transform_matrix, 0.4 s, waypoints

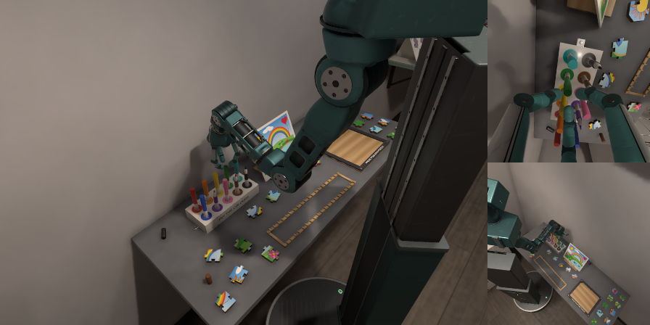R 411 -272 167, -1 3 -100, -53 85 3, 26, tips 0 -21 152, 19 11 153, -18 11 152. Base. Camera 204 564 873, 12 -76 -64, -99 -11 -7
matrix: -0.847 -0.531 -0.013 0.411 -0.531 0.847 0.029 -0.272 -0.004 0.032 -0.999 0.167; gripper: 0.026; thumb: 0.000 -0.021 0.152; index: 0.019 0.011 0.153; middle: -0.018 0.011 0.152
base: 0.000 0.000 0.000

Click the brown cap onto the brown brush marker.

matrix: -0.847 -0.532 -0.013 0.414 -0.532 0.847 0.019 -0.124 0.001 0.023 -1.000 0.174; index: 0.018 0.011 0.152; middle: -0.019 0.011 0.152
